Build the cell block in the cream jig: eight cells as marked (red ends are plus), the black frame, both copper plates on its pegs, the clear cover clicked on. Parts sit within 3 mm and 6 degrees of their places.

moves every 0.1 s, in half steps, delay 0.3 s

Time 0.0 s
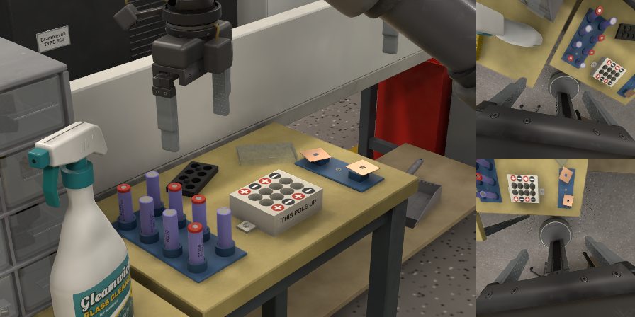C527 R563596537500600500550500587110e618498565 L487604477500600500549500587110e511526420

hold
B500500495
B500500481
B500500463
R502500504 L502498506 B500500448
R504500508 L504498510 B500500440
B500500436
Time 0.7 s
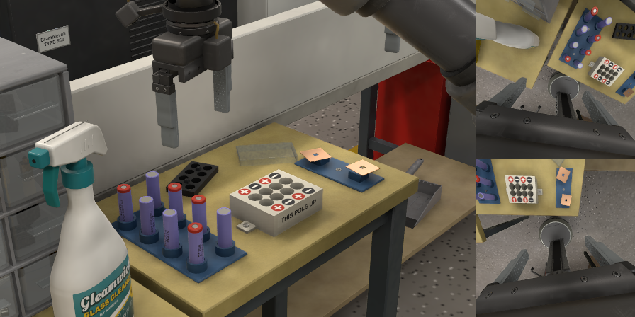C527 R565596539500600501553499585110e621498565 L487605482500600500553500585110e510526423

R504500502 B500500440
B500500449
B500500463
B500500479
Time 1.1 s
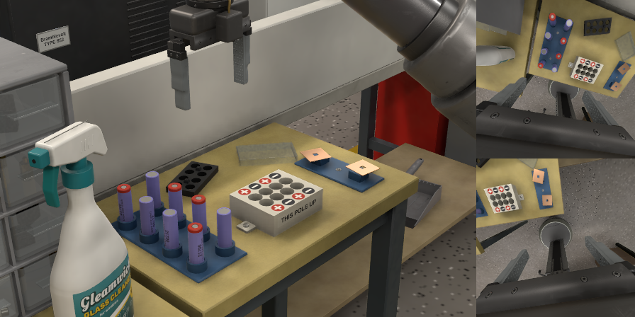C527 R579596552500600500568500573110e637498566 L492604511500600500567500574110e503526446

R496500496 L496500496
L496500494
hold
hold
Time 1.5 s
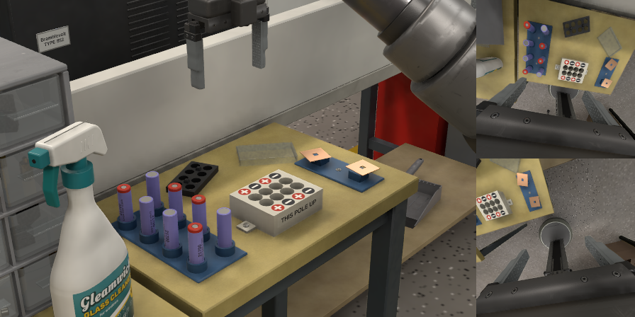C527 R588596557500600500575500567110e649498565 L497604524500600500574500567110e501526462

L502500502
hold
hold
hold
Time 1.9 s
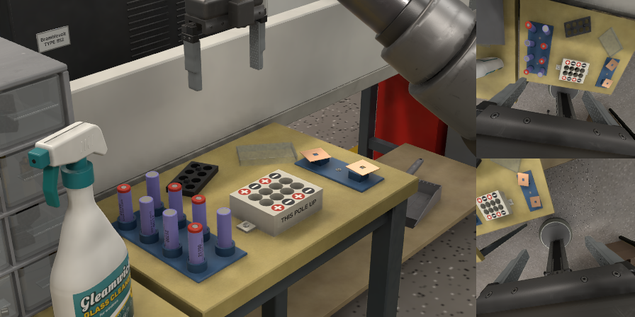C527 R587596556500600500574500567110e648498565 L496604523500600500574500567110e501526461

hold
L500506496500506500460
L500516492500514500460
L500532486500526500460
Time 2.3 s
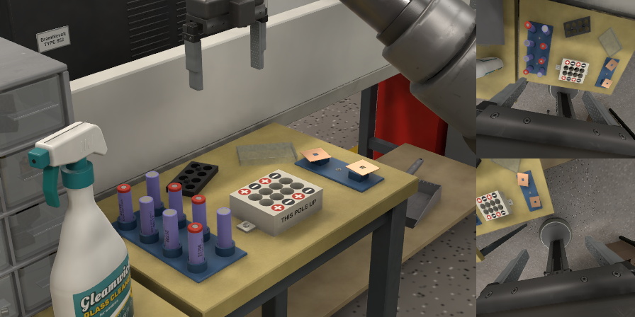C527 R587596556500600500574500567110e648498565 L496604523500600500574500567110e501526461

L498546480500534500460
L496560474500538500460
L494568470500540500464
L493570466500540500500e476530478
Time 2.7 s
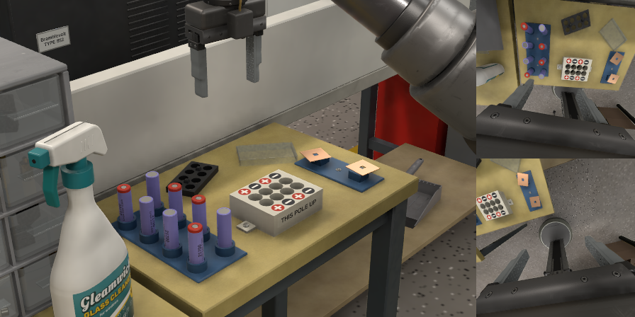C527 R587596556500600500574500567110e648498565 L496609521500600500582500557076e500527460

L495570466500540500500
L497570466500540500500e470548476
L497572466500540500500e466558477
L496570468500540500500e474548480
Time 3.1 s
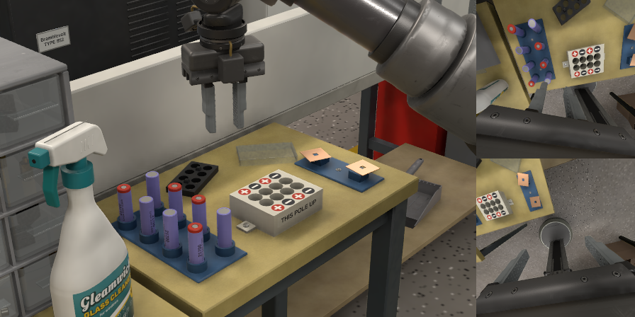C527 R587596556500600500574500567110e648498565 L494623515500600500595500531033e494534456

L496568470500540500500e476548480
L496558474500540500500e476552480
L498548478500538500500
L498536484500534500500
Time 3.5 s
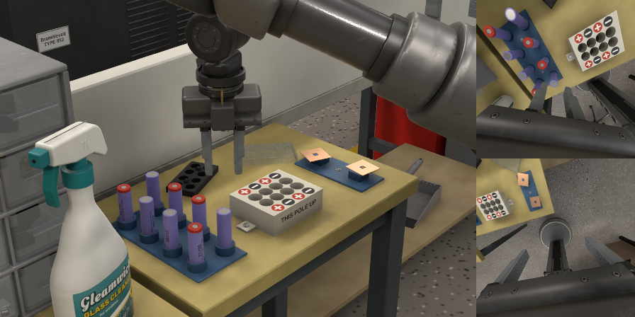C527 R587596556500600500574500567110e648498565 L494638508500600500600500502033e488544452

L500526488500528500500
L500512496500516500500
L502504498500506500500
hold
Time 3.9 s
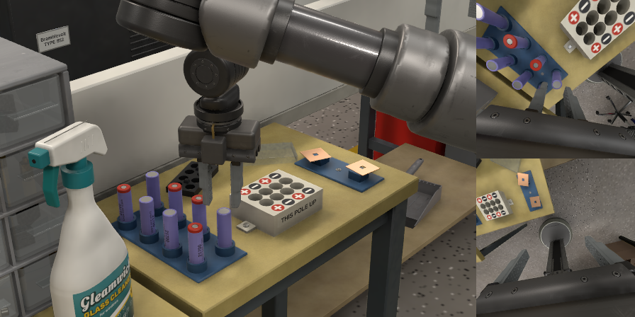C527 R587596556500600500574500567110e648498565 L493648504500600500597500475033e485552449

hold
hold
L500504500
L502512498
L502522498
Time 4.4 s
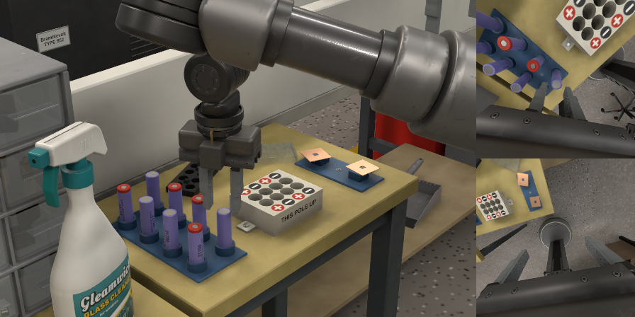C527 R587596556500600500574500567110e648498565 L493649503500600500596500471033e484553449

L500526500
L500522500
L500514500
L500506500
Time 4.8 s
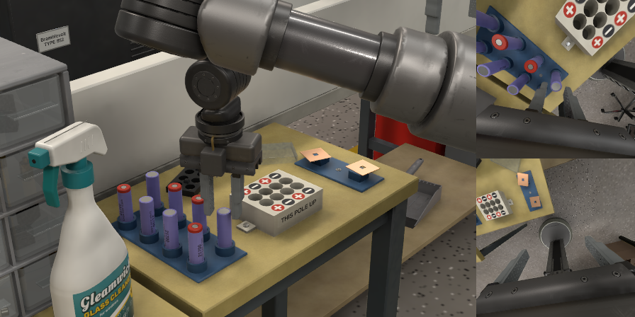C527 R587596556500600500574500567110e648498565 L493652503500600500596500471033e484555449

Le498508496
hold
L500500500500500500485
hold
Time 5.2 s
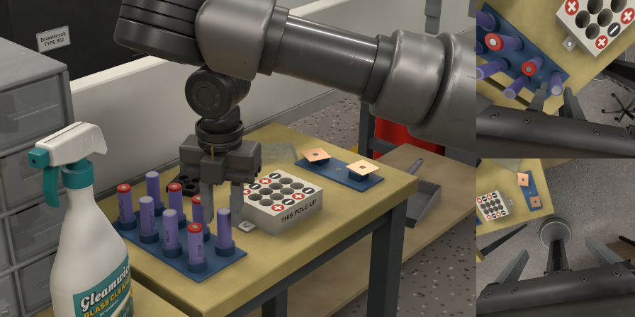C527 R587596556500600500574500567110e648498565 L493655503500600500596500471033e483557450

hold
hold
hold
hold
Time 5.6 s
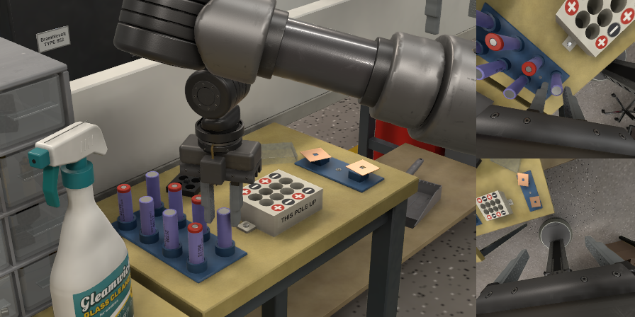C527 R587596556500600500574500567110e649499565 L493655503500600500596500471023e483558449

L502494500500500500495
L502486500
L502472500
L502458502
L508452514500502500500
L518462530500506500500
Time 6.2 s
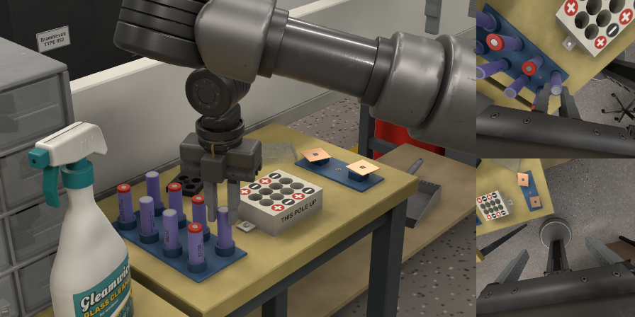C527 R587596556500600500574500567110e648499565 L493654503500600500596500471021e483557449

L531476550500512500500
L541490569500516500500
L551498585500518500500e523486594
L557500595500520500500
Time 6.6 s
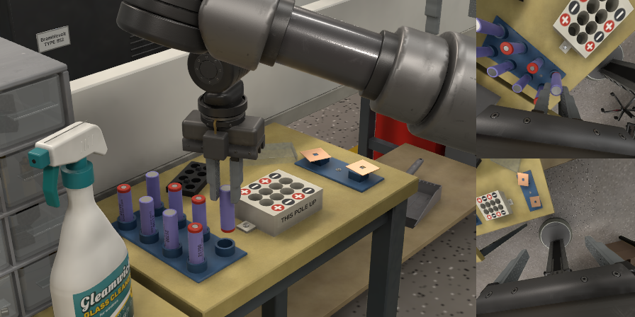C527 R587596556500600500574500567110e648499565 L495645506500600500595500469021e485553450

L557498595500522500500
L555498589502524500500
L549500577502522500500
L539500563502518500500e535496565
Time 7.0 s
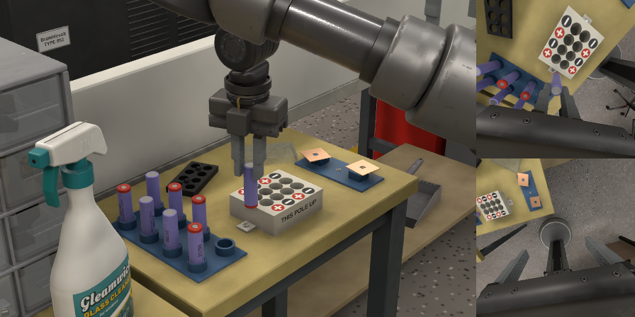C527 R587596556500600500574500567110e648498565 L505644522500600500590500457021e489550468

L529500548500514500500
L520498532500510500500
L512500518
hold
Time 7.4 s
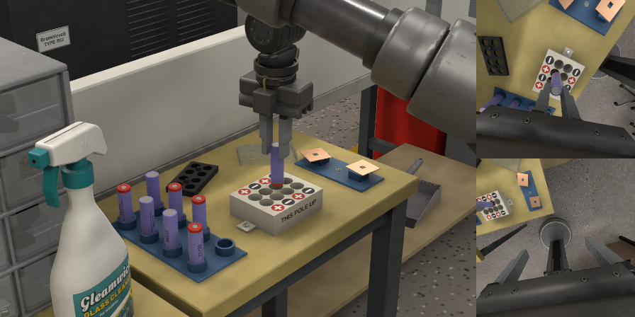C527 R587596556500600500574500567110e648498565 L515644539500600500583500444021e497550485

hold
hold
hold
L502502500
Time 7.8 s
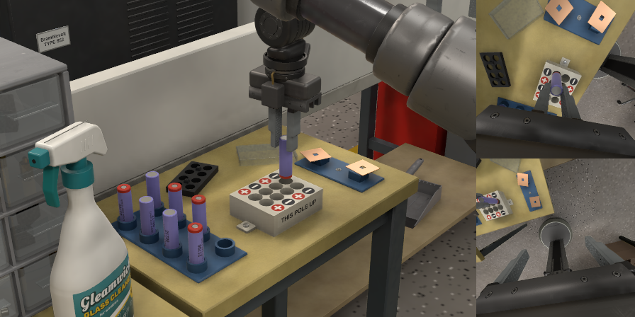C527 R587596556500600500574500567110e648498565 L518644544500600500580500440021e500550490

L502508500
L502520500
L500528500
L500532500
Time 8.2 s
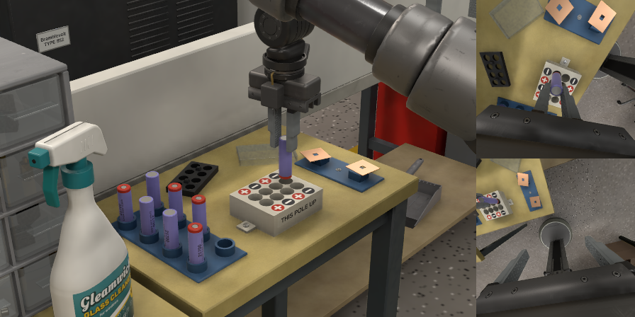C527 R587596556500600500574500567110e648498565 L518644543500600500580500440021e500550490

L500532500
L500528500
L502522500
hold
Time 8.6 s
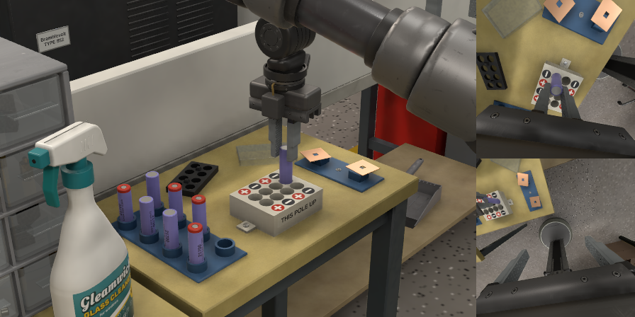C527 R587596556500600500574500567110e648498565 L518649543500600500580500440021e499554491

hold
hold
L500500500502500500511
hold
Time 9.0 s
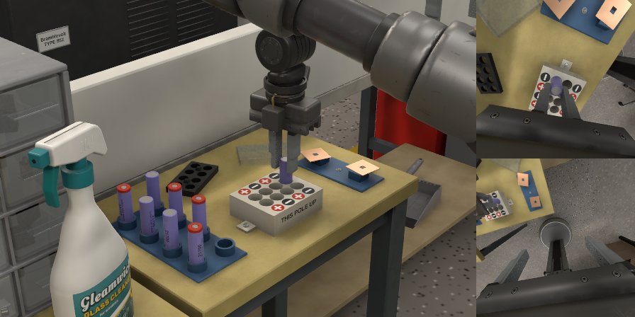C527 R587596556500600500574500567110e648498565 L518654543500600500580500440021e499557492

hold
hold
L500498498
L500492498
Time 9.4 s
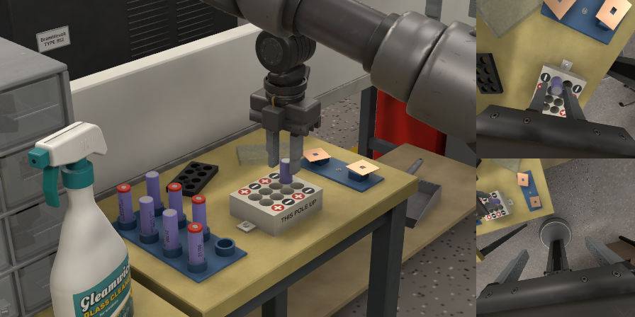C527 R587596556500600500574500567110e648498565 L518654543500600501580501440032e498557492

L500484500
L500476500
L500474500
L498478500
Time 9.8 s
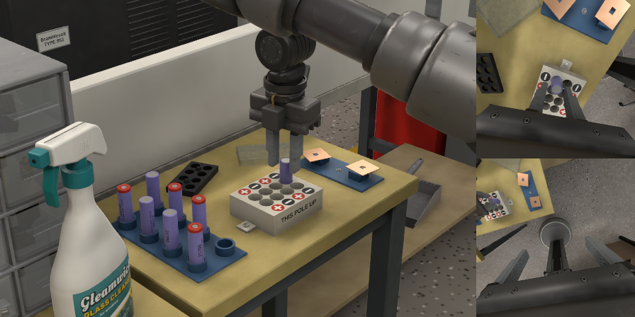C527 R587596556500600500574500567110e648498565 L518653543500600501580500440032e498557491

L486488498
L466496495500496500500
L444500489500490500500e488496476
L420500485500488500500
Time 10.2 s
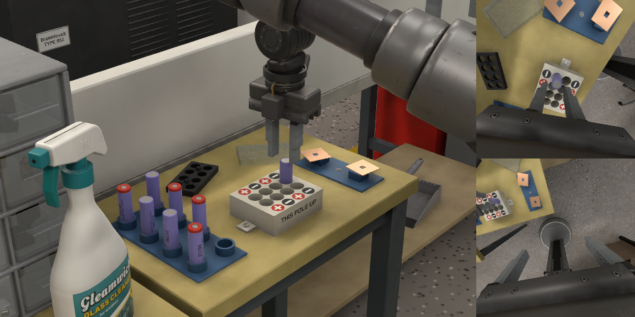C527 R587596556500600500574500567110e648498565 L518648543500600501580501440032e499554490

L404498481500486500500
L394500478500482500500
L390502478500482500500
L388500480500482500500
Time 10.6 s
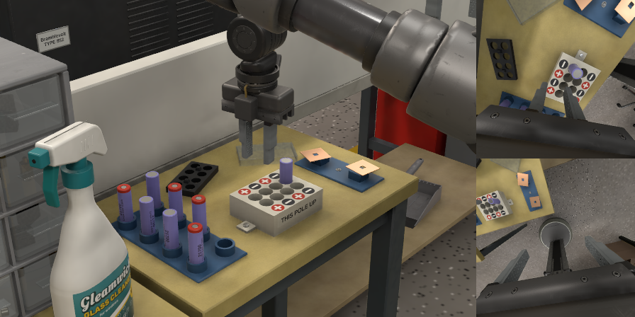C527 R587596556500600500574500567110e648498565 L505648541500600501584500446032e496553486

L396500482500482500500
L406500483500482502500
L422500485500484502500
L440498489500488502500
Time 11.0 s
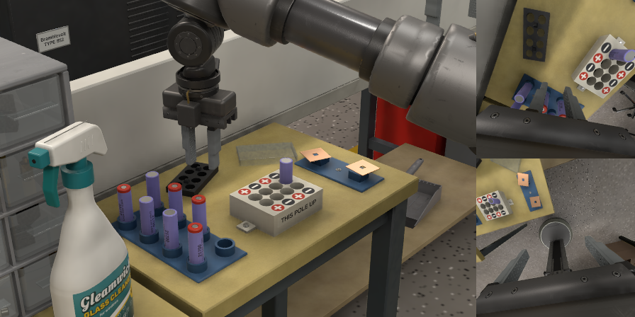C527 R587596556500600500574500567110e648498565 L482648537501600501590500457032e492556480

L458500493500492500500
L474500496
L488500498500498502500
hold
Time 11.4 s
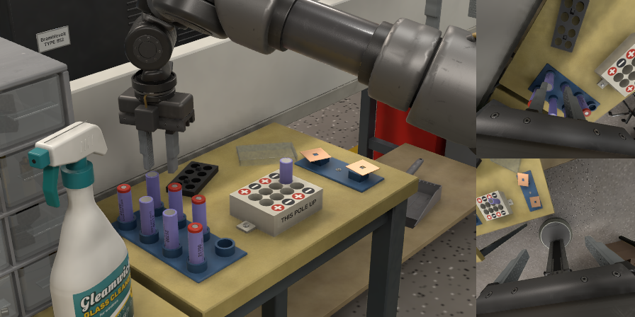C527 R587596556500600500574500567110e648498565 L466648534500600501594500467032e491559479

hold
hold
L500500498
L498502496
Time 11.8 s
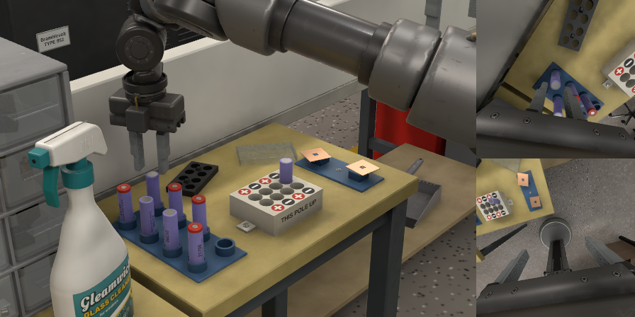C527 R587596556500600500574500567110e648498565 L464648534500600501595500468032e491560480

L498510496498500498500
L498520496
L500526498
L500526500
L500518500
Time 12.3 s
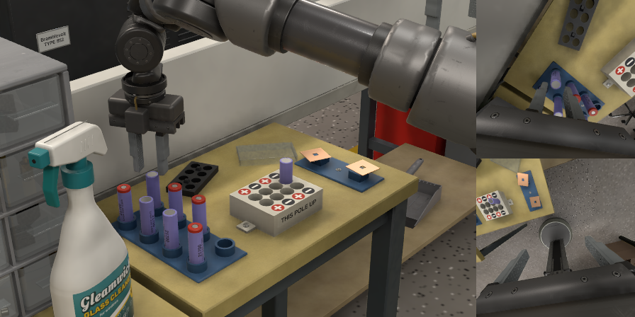C527 R587596556500600500574500567110e648498565 L463649533500600500595500468032e491560480

L500510500
hold
hold
L500500500500500500485
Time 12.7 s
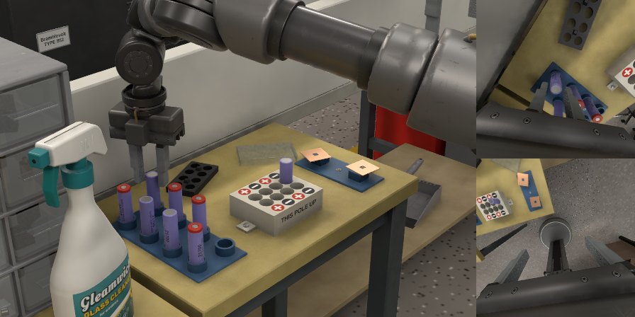C527 R587596556500600500574500567110e648498565 L463654533501600500595499468032e490563481

L500500500
hold
hold
L500498500
L500486500
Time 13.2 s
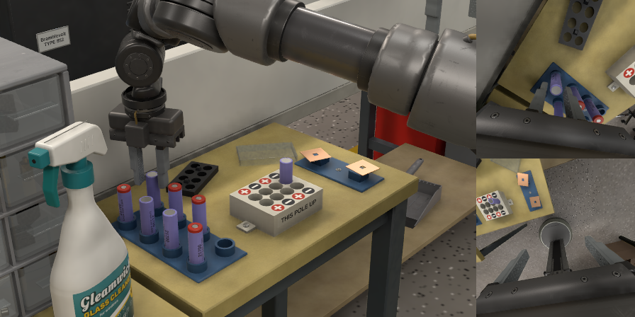C527 R587596556500600500574500567110e648498565 L463655533501600500595499468026e490564481

L502470500500500502495
L508444500500498502500
L516424502
L534420503500496498500
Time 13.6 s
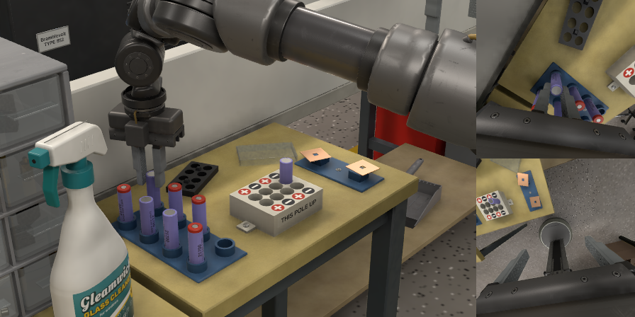C527 R587596556500600500574500567110e648498565 L463654533501600500595499468021e490563481

L556434505500492498500
L580460507500488500500
L598482508500486500500
L608494510500486500500e508476498
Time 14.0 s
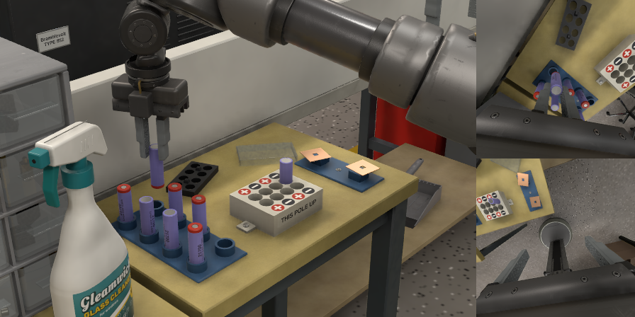C527 R587596556500600500574500567110e648498565 L467640533500600500595500470021e492555479

L612498512500484498500e514474508
L614500512500484498500e514484516
L614500512500484498500
L606500510500484498500
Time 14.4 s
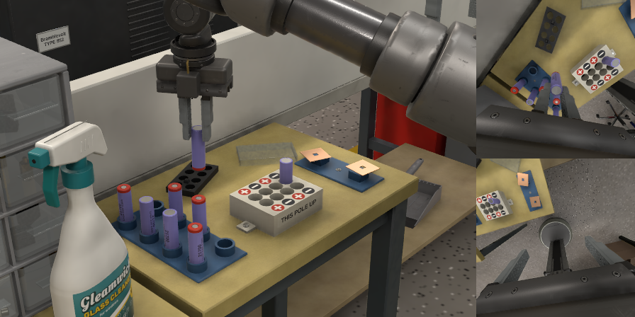C527 R587596556500600500574500567110e648498565 L486635535499600500598501479021e492549476

L596500511500484498500e524480532
L578502507500486498500e526476530
L562500505500488500500
L544500503500492498500
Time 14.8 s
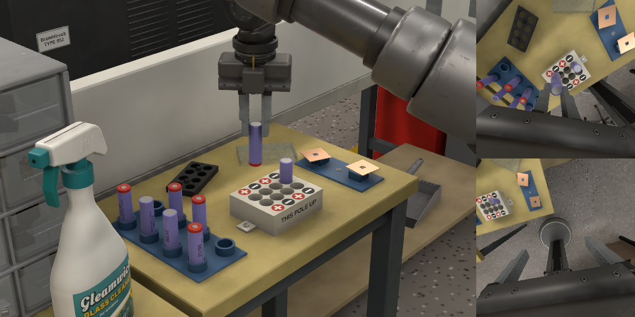C527 R587596556500600500574500567110e648498565 L509634537499600500600501491021e495547480

L524502504500496498500
L510510502
L504520500
L500528500
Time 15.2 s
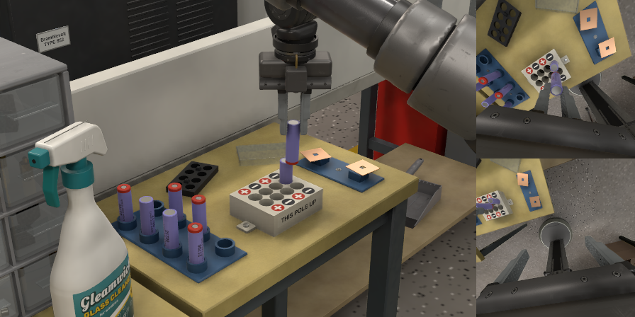C527 R587596556500600500574500567110e648498565 L523635538500600500600500499021e500544485

L500534500
L500532500
L500522500
L500512498
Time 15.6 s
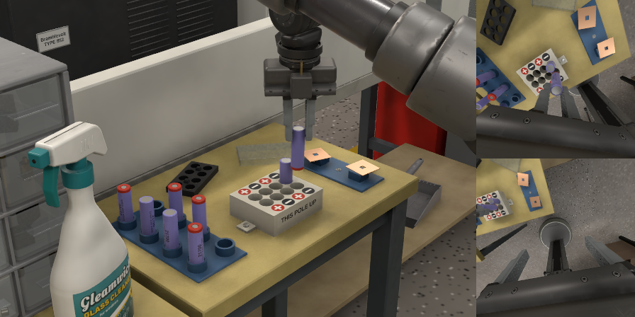C527 R587596556500600500574500567110e648498565 L524638538500600500600500500021e499547486

L500504498
L500500500
hold
hold
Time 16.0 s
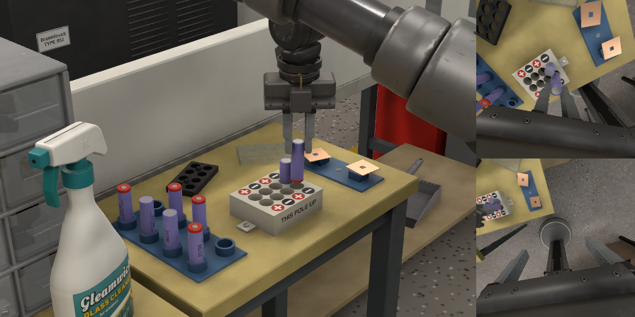C527 R587596556500600500574500567110e648498565 L524644538500600500600500500021e498550488

L500500500
hold
L500502500
L500506500
L500514500
L500522498
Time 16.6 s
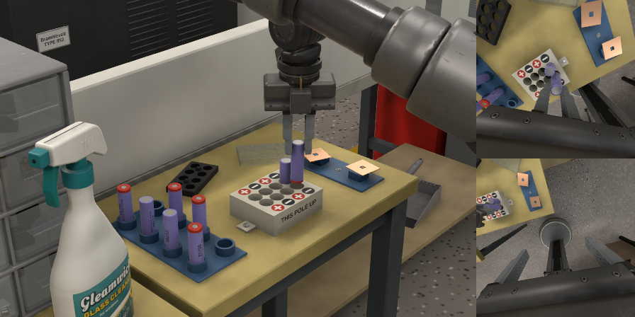C527 R587596556500600500574500567110e648498565 L524644538500600500600500500021e498550488

L500530498
L500536500
L500532500e502516512
L500526500
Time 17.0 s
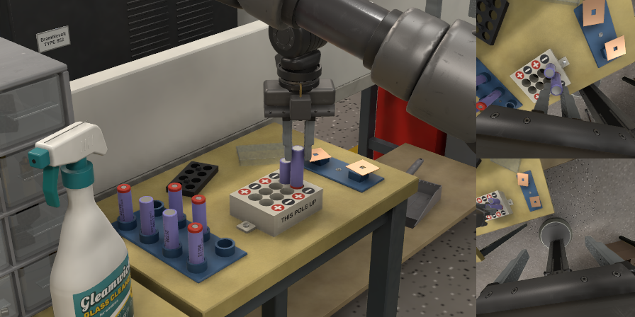C527 R587596556500600500574500567110e648498565 L524647538500600500600500500021e498552488

L500516500
L500510500
hold
hold
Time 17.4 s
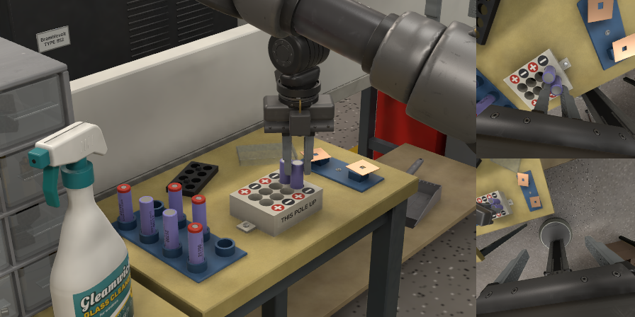C527 R587596556500600500574500567110e648498565 L524654538500600500600500500021e497556490

L500502500500500502511
hold
hold
hold
L500498500
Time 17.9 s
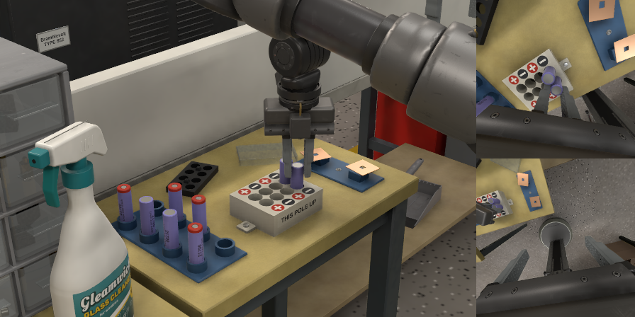C527 R587596556500600500574500567110e648498565 L524654538500600500600500500021e497557490

L500494500
L502488500
L502478500
L500472500
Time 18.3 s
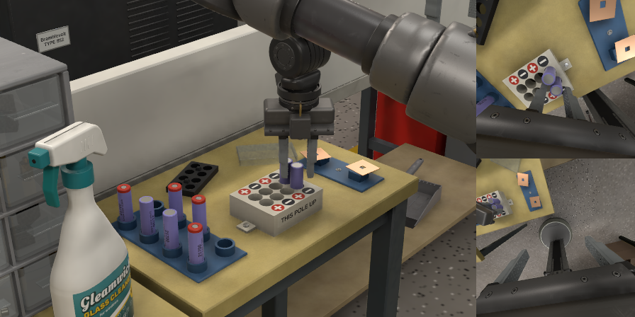C527 R587596556500600500574500567110e648498565 L524655538500600500600500500032e497557491

L498474498
L494482494
L480490486500504498500
L462496477500508498500
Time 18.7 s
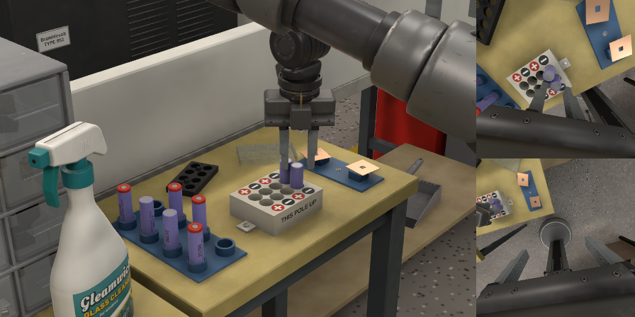C527 R587596556500600500574500567110e648498565 L524650538500600500600500500032e498555490

L439500463500512500500
L423500451500516500500e473494438
L413500441500518500500
L409500439500520500500
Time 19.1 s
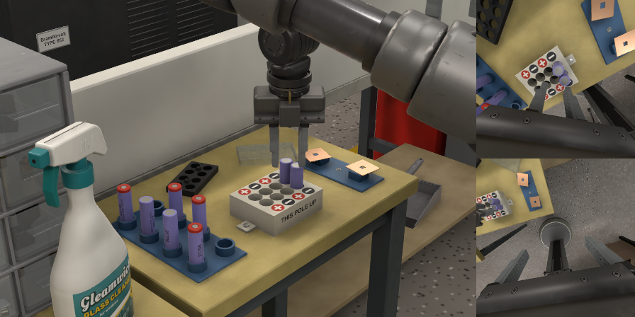C527 R587596556500600500574500567110e648498565 L518648535500600500600500496032e496553485

L409500441500520502500
L415500445498520502500
L429500455498518500500e489496452
L443500465500514500500
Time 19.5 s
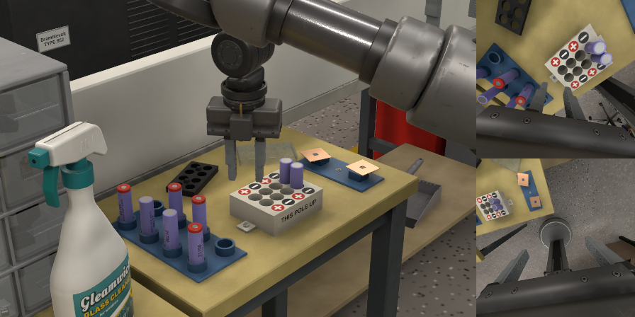C527 R587596556500600500574500567110e648498565 L500648523501600500598499482032e489553470

L460498475500510502500
L474498482500508502500e494508482
Le494512490
L496500498
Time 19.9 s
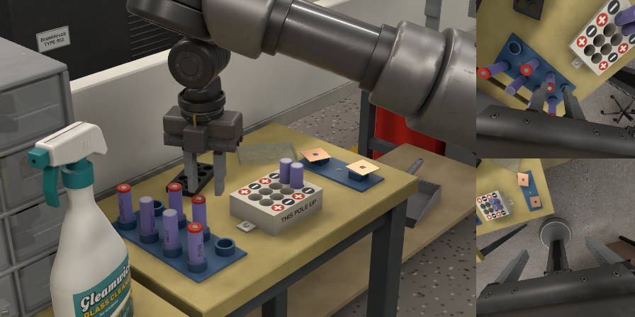C527 R587596556500600500574500567110e648498565 L485648514501600500596500471032e486553459

hold
hold
L502500500
hold
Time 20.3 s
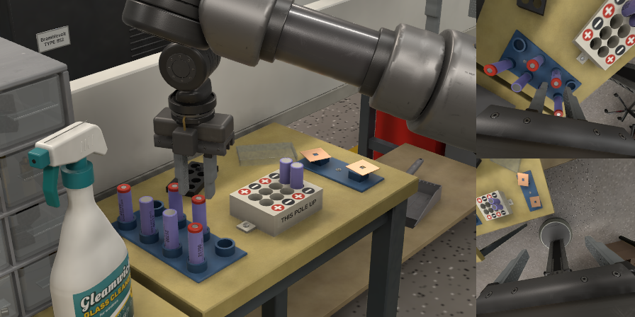C527 R587596556500600500574500567110e648498565 L483648513500600500595500468032e485555456

hold
L500506500
L502514500
L502524500
L502528500
